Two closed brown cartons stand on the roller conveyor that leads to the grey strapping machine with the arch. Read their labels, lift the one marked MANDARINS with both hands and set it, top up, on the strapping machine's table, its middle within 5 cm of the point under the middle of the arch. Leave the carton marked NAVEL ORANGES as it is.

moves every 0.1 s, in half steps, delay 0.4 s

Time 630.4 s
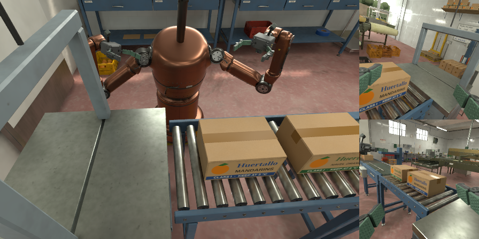C545 R436619483581507441447466422138e365700520 L580601461431507428427498569138e645680515

hold
L500502500
R500502500e509504505 Le494504505
Re517506510 Le489504509
Re528506517 Le484502516
Re534506520 Le478504521
Re539506524 Le476504523
Re541504526 Le475502525
Re541502526 Le475500525
R500498500e537500522 L500500500e478498522
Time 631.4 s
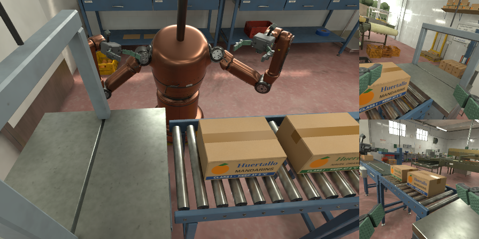C545 R436619483581507441447466422138e368700522 L580600461431507428427499569138e643681517

Re528498519 Le482498518
R500498502 L500498502
L500498502
hold
L500498500
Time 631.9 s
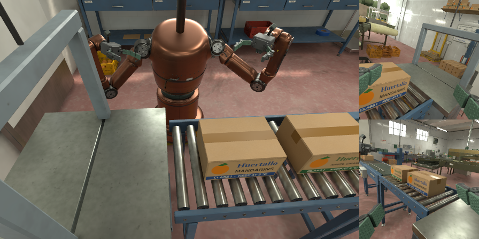C545 R436619483581507442447466422138e377701527 L580601461431507428427498569138e637681522

hold
hold
hold
R505492506505498506460 L498498498502500502460
R513484511509496511460 L498498496504500504460
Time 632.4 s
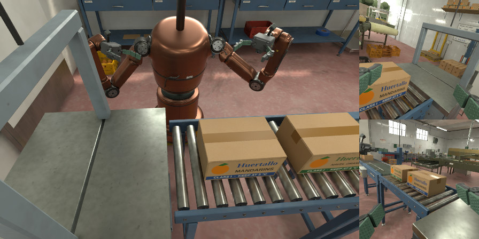C545 R436619483581507441447467422138e378701528 L580601461431507428427498569138e636681523

R530468521521492522460 L497498490511498507460
R547456529531486529460 L498498484517496508460
R568442533540480532500 L497498476524496514460
R582436533543476529500 L495498470528496515460
R598434528546470517500 L494500464534494520460
R609436520547466503500 L494500460538492520467
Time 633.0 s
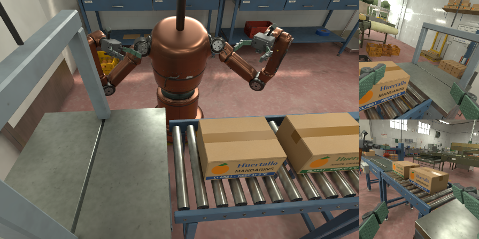C545 R438617485581515444450468419123e371692527 L580601460431508428427495568125e637680523

R616446507546466483500 L495502458541490522500
R616456491545468467500 L495502454541488522500e513452489
R610468478541472453500 L497506454538488520500
R603476469538476446500 L497506456536488518500
R598488459536482440500 L499508458534488516500
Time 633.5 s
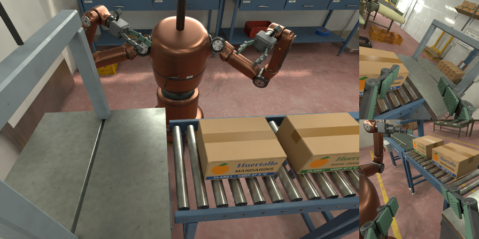C545 R457603491584546471473490404091e352644520 L579600453433516428427471562079e641672522

R593494452533486436500 L501508456532486517500
R587502448531494434500 L501508456530484517500
R582506443531504434500 L501510456528484515500
R576510439529514436500 L505512453528484515500
R569514436529522438500 L505512453526484515500
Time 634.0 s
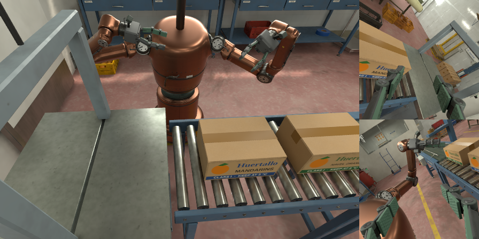C545 R481596486598522502496527404091e355639511 L578602443436528429429444542065e644661519

R561516433528530443500 L507514455526484513500e498476480
R557520429528536445500 L507514455524482514500
R549520430528540447500 L509514457521482512500
R544520429529542449500 L509514457519482512500
R539520429529544451500 L511514457519482512500
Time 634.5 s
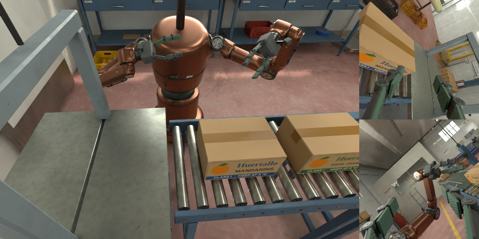C545 R499598473597474498511547412091e371670498 L578604432440537429433429519065e645653517

R534522426531544454500 L511516457517482512500
R532526424533544456500 L513518456517482510500
R530524422536544458500 L513518456515480510500
R529524418538544462500 L515520454515480510500
R527524415540544465500 L517520454513478511500
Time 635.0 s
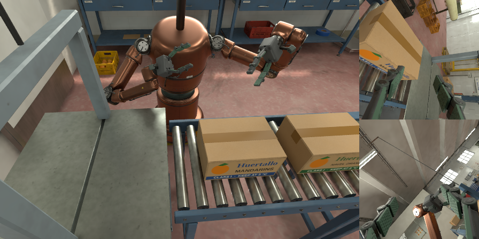C545 R510603456574443464509561421091e393693495 L580608422446544428439421498065e644648513

R525522413545542471500 L519520454511478511500
R522522411551540474500 L519522454511476511500e490502485
R520518411556538482500 L521522455509478513500
R516516410561534487500 L521522457509478513500
R515514414564530495500 L524522459507478511500
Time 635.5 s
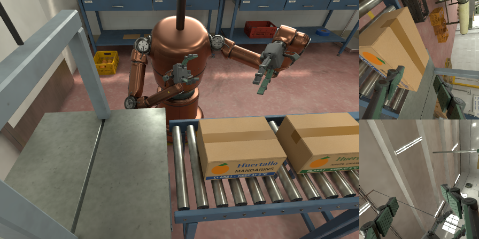C545 R517608438536440429507578438091e429707493 L583612412453549427447418479065e643645509

R511512416566526499500 L522520461505478510500
R509512419568522501500e624394460 L522520463503478510500
R507512419571518502500e598376443 L522520465503478510500
R503510419571516502500e582366441 L524520465503478510500
R499512418571512504500 L525520467503480512500
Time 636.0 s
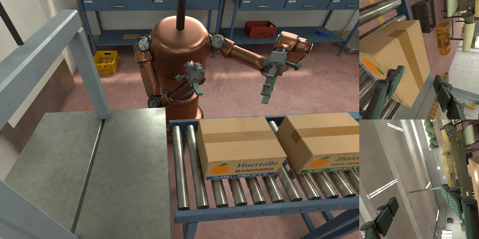C545 R521613418506472404505596473091e468702492 L588617401461551424460416464065e641646506

R497512418571508502500 L527520467501480512500
R493514414570502500500 L529522467499480512500
R488518413570496496500 L529522467499478512500
R484520409568490495500 L531522468497478512500
R480524408565482489500e491356455 L533522468497476512500
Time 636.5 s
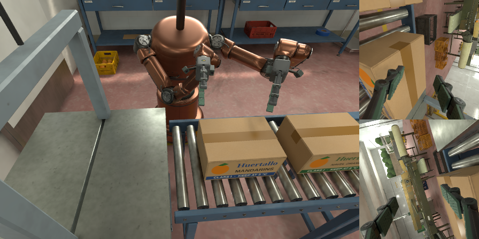C545 R522616400491524403503597524091e490676482 L593622393470551419474414456065e640647505

R476528406560476481500e473358455 L533520468497478512500
R472532412553468474500 L531518472497480512500
R471530421543466471500 L527516475495482511500
R478522442529470473500 L522512483497486508500
R486512461518478478500 L515506488
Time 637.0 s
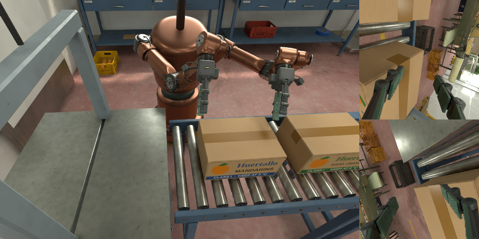C545 R520621380493570429502571570091e495644472 L600627386479548415490412453065e639650505

R494504481 L508502495498496502500
R497500490501494494500
hold
hold
L498498502
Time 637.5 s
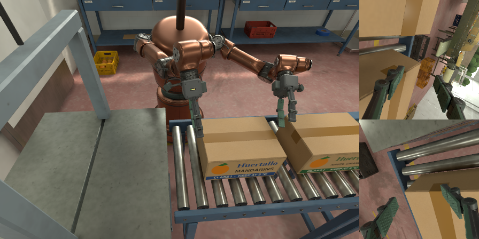C545 R515627365519588457495545589091e485620464 L606631380486545412502411454065e638653505

hold
hold
L498496502
R500496502
hold
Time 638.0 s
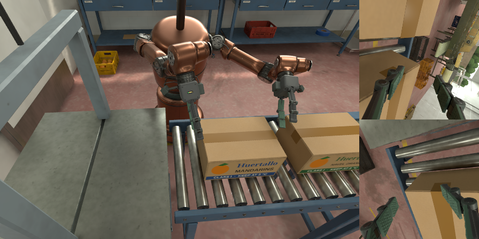C545 R515627364523588458493545589091e483618463 L607631380486544411503411455065e638654505

hold
L500498502
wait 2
R498496502 L498496502
Re502502498 Le499506494
Re501508494 L498494502e501510490
Re503514490 Le502514486
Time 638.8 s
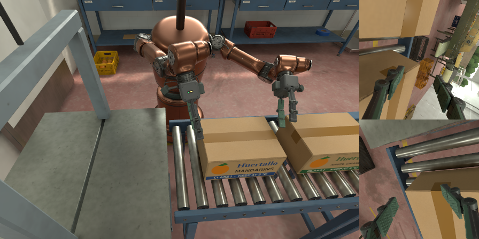C545 R515627364523588458494545589091e483618463 L607631380486544411503411455065e638653505

R500498500e503518488 Le506516483
Re504518485 Le508518481
Re504520483 Le508520477
Re504522481 Le507522475
Re504522481 Le507524473
Re504522481 Le507522475
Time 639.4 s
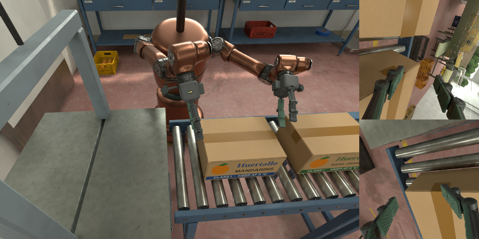C545 R515627364523588458494545589091e484621462 L606631380486544411503411455065e639656503

R498496502e504520483 Le505522475
Re504516485 L500498502e504520477
R498500500e503514488 Le504518479
Re501512490 L498500500e502514484
L498500500e503510490
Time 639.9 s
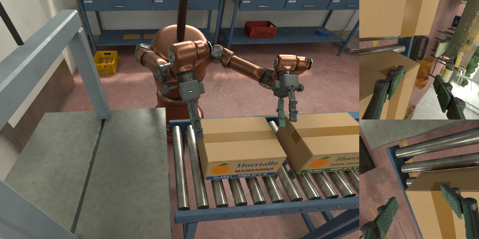C545 R515627364523588458494545589091e485626458 L606631381486544411503411455065e640661498

hold
hold
hold
hold
hold
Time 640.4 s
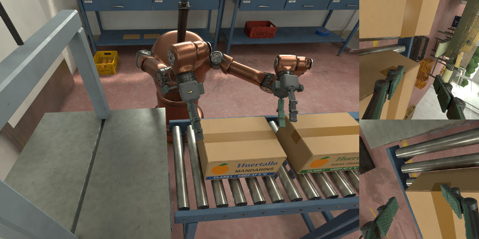C545 R515627364523588458494545589091e485629455 L607631380486544411503411455065e641664494

hold
R492504519 L500504502
R484512536500500498500e542540514 L500512502
R484540534e557560520 L500538502
R492572519502500500500 L500564502500500502500
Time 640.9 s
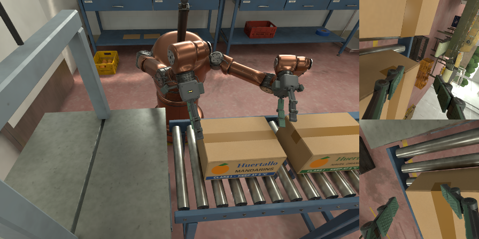C545 R515627364523588458494545589091e485629455 L607631381486544411503411455065e641664494

R497602506 L500596502
R500618500 L498614500
R504614502 L496612500
R508598503 L490596501
R523568504 L474566499
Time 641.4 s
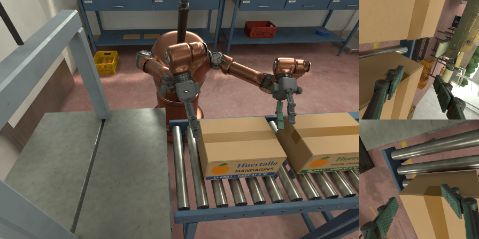C545 R512632369524587457494545589091e493638457 L607636381486544411503411455065e642668496

R539536504 L460536498
R547510507500498500500 L454510501500502500500
R545500511500494498503 L456500503500504502503
R535498510500494496500 L468496503500506502500
R540494512500492496500 L464490504
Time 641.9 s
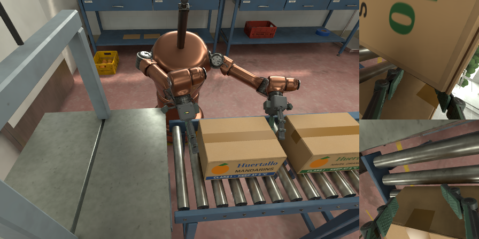C545 R514656369523588458494544589091e497659459 L605659381486544411504411455065e643681503

R540480512 L466476504499508506500
R537462510497492494500 L464460504497508506500
R535440510e508452503 L464438504497510506500
R534424512497490492500 L462418504
R532432515 L461426508
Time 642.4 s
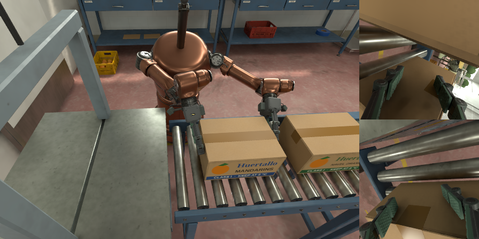C545 R519657369523588458494545589094e499659461 L600660381487544411503411455068e642682502

R532456515 L461454508
hold
hold
hold
hold
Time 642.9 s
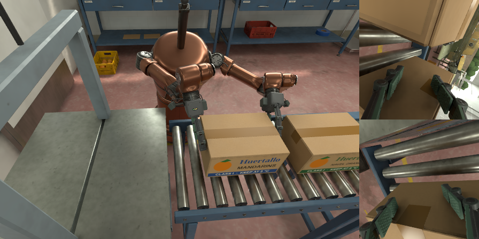C545 R520649369521588458492544589094e498651460 L601652380488545411505411454067e642676499

hold
hold
hold
hold
R532480513
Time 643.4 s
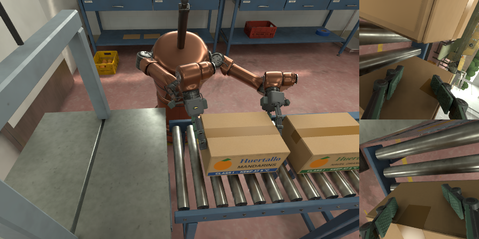C545 R520648369521588458492544589094e498651460 L601652380488545411505411454067e642676498

R530480513497494490503 L460476504494514503503
R521476512 L454474501
R507470511497498490500 L439468497494518503500
R483462510497502488500 L416458487492522503500
R459456511497506488500e500486498 L393452478492526501500
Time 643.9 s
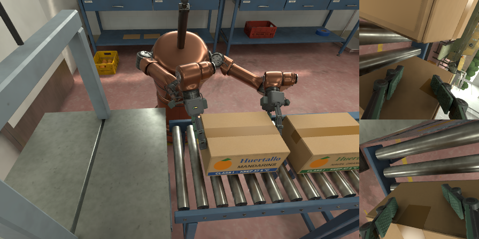C545 R520648369521588458492544589094e498651460 L601652380488545412505411454067e642676498

R439454513497510490500e511474507 L374450472492528503500
R430452518497512490500e524462517 L362450471494530503500
R422448525497516490500e529452523 L354446472494534503500
R419448533497518490500e527450523 L348440474492536501500
R416446537497522490500e522450522 L342440475492540501500
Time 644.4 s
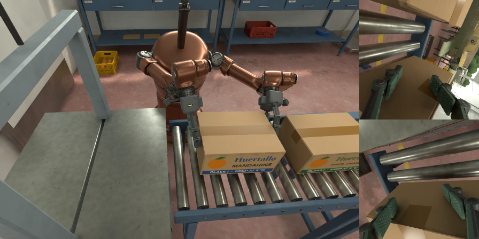C545 R511645369519588457495545589097e497650459 L592648376483545412503411454070e637674490

R418446543497524492500e521448522 L343438479492542501500
R419444547497526490500e516446518 L341438481494544503500
R421444549497528490500e512448517 L339440485494544501500
R423446547497530490500e508454515 L339442485494542501500
R426452540495530490500e503456512 L339446483492542503500
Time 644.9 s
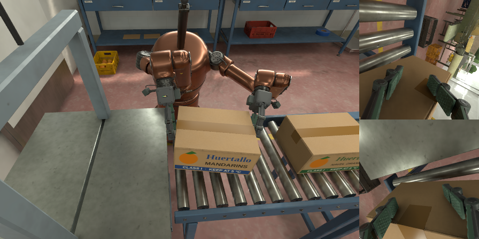C545 R489639373513588455507545589097e500643461 L571641369471545415497411454068e626670478

R427460530495530490500e499458508 L341454479492540503500
R429472516495528490503e497456508 L344464473494538503500
R431488495495524490500e493452507 L349480464494534503500
R433502477495518489500e486454504 L355494460494530503500
R434514463493514489497e475466491 L359506459494524503500
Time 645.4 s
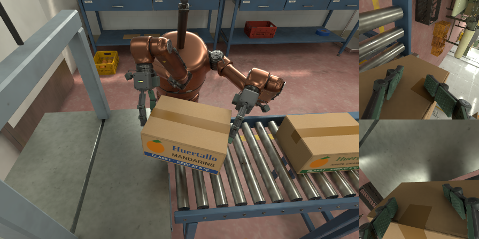C545 R464630384502588453527545585097e500633463 L542632360451545425486411456067e606662462

R430524453493510491500e461484476 L361516461494518503503
R426530450493508491490e450496467 L360522467
R421530454 L357522479
R413526463493504489503 L350516494494512505497
R409522476493502489509 L346512513494510505500
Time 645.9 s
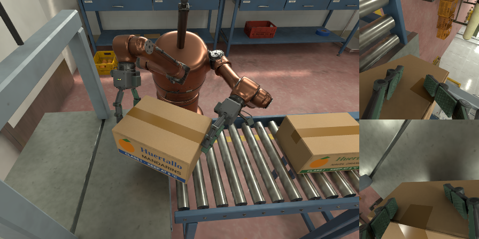C545 R446632383496588454538544581100e497627463 L520634348441545433479411459067e589657455

R406516486 L344504527
R403512499e426494470 L342498542492508505500
R402510505491500489500e423494472 L340494550
R402510509e417494473 L339494556
R402512507493500489500e411500474 L339496556494510505500
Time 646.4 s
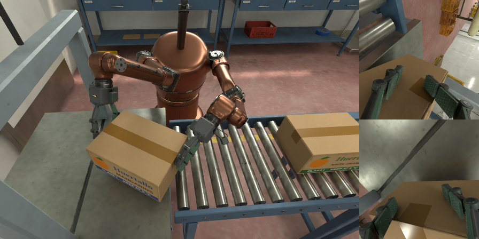C545 R423643374494589454539544581097e484629454 L496645337440546435478412458069e571655451

R406516502e407504476 L341502554494508505500
R409524494e403506478 L344510547
R422528486495500489500 L355516538496510504503
R451530479 L386524529498510504500
R481526476 L420532521
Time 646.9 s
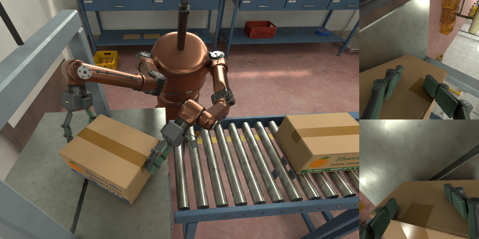C545 R396650375495588453539545581101e467628448 L469652339441545433479411459069e557656451

R507520475 L449534512504508504500
R514520480499502490500 L459534511
R514520482 L459526513504508502495
R516518482497502492500
L462512516
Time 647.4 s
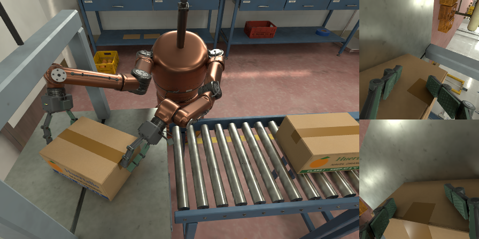C545 R375655377496588453538545581103e449630445 L449655343441543431479410462075e540653454

R518510484 L464508516504506500500
R522508483 L466506518
hold
hold
R511508489495502494507 L477506511502506500510
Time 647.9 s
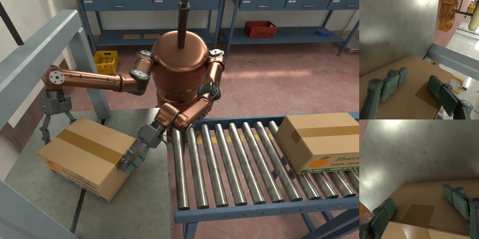C545 R374656377497589454540543581103e448631444 L448659343440543432480410461072e539654454

R501508494495504494500 L488506503502504500505
R492506501496506496500 L502508496
R483500508496506498500 L513500491502502498500
R481490514501506508500 L525492489
R486480518504504518500 L533482488
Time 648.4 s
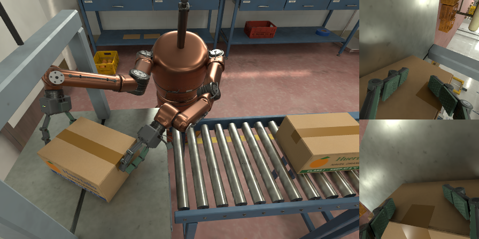C545 R374657377497589454540543581105e448631444 L448659343441543432479410461073e539654453

R496468521509502529500 L539470492498500500500
R503460524512502537500e546518501 L544466493496502500500
R503458524515502541500 L542466493496502500500
R505456526515502543500 L542468493496502500500
R511454527515502543500 L538468494
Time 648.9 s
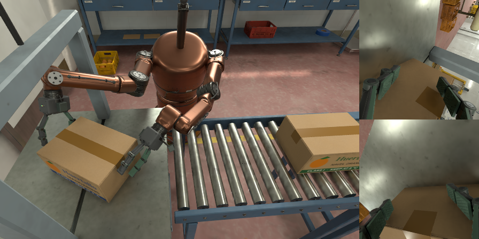C545 R371657378493589454541545580111e448632444 L451660341441544433478411460084e540653453

R519448528515500543500 L538468494496502500500
R535440528515500541500 L540468494496502498500
R550434531514500539500 L541468491494502499500
R570432533511498531500 L541468491496500496500
R586432531510496519500e564498519 L537472492496500496500
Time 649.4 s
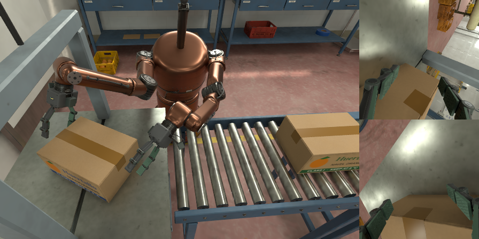C545 R372648383466586463528547584111e458638444 L460653339440542432478410463084e546652452

R600436527505496506500e563476523 L536474494495500494500
R607440524501496494527e557460526 L532478495495500492540
R615450520498496484500e551454527 L528478495495500492540
R617460517498494478500e558440534 L525480493497498492540
R616468513497494474500e565424545 L523484493497498492540
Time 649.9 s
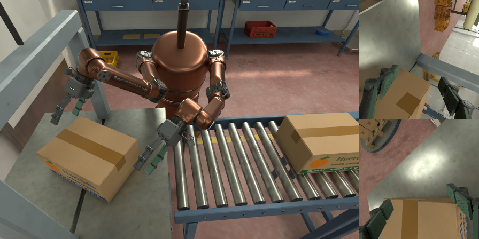C545 R384634390444578470514544589111e471643447 L469646337440541432476409466084e551650451

R612472512497494474500e566424551 L521484494497498494540
R587476509498496480500e547442541 L516484496497498494500
R561486505498498486500e531464529 L510488497
R530496501e516478516
Re507488507 L502498500
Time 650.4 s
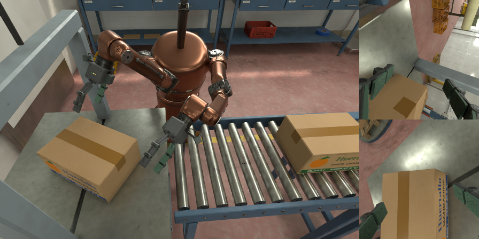C545 R409624394454583468515543589135e485632454 L475642335443543430471410468107e554647451

hold
hold
hold
hold
hold
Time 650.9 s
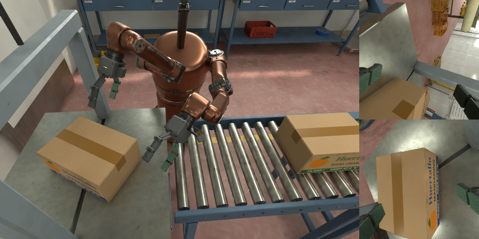C545 R422621395463586466518543589138e492624460 L477640334444543429469410469138e554645451

R500498502
L502498500
hold
hold
R500498502
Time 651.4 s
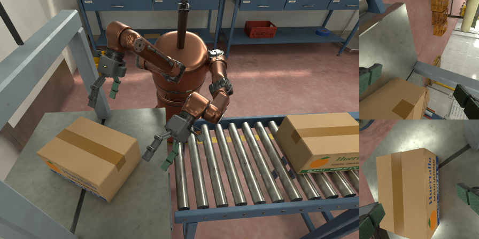C545 R422620395463586466518543589138e492624460 L478640334444543429469410469138e554645451

hold
hold
hold
hold
hold
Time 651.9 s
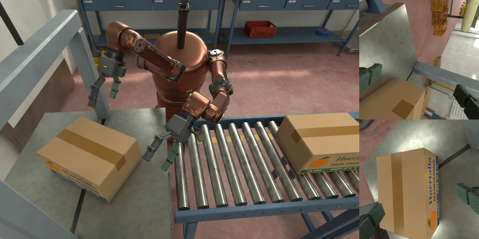C545 R422620395463586466518543589138e492624460 L478640334444543429469410469138e554645451

hold
hold
hold
hold
hold
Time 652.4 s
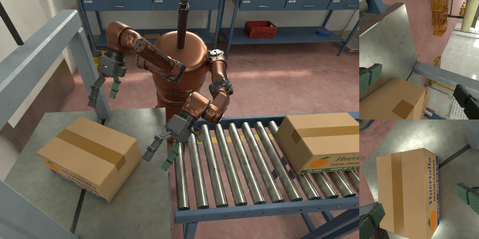C545 R422620395463586466518543589138e492624460 L478640334444543429469410469138e554645451

done
